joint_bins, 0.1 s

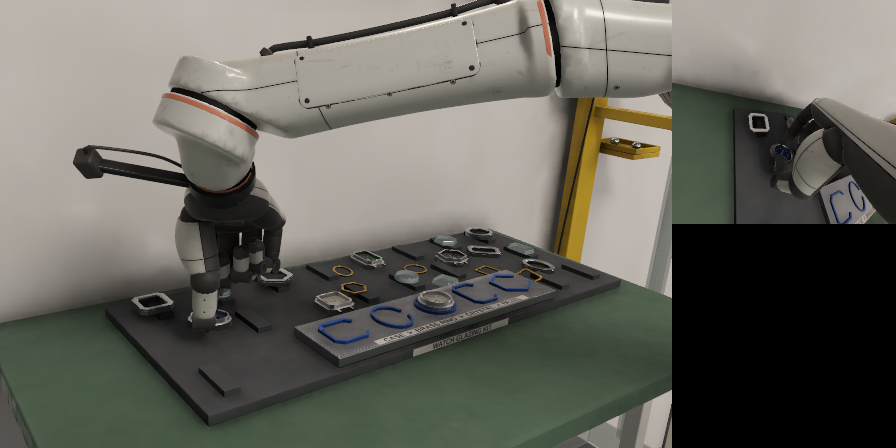R joints -66 69 35 -63 86 67, 500 678 20, 0 0 -100, 97 -25 0, 10, tips 24 43 155, 25 88 157, 9 61 96, -14 57 86, -30 57 77. Torso joints 523. Base. Camera -233 758 370, 91 -28 -30, -28 -96 5

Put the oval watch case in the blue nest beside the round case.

128 125 131 128 128 128 0 128 128 128 128 128 128 128 128 128 128 128 128 128 128 128 128 128 128 128
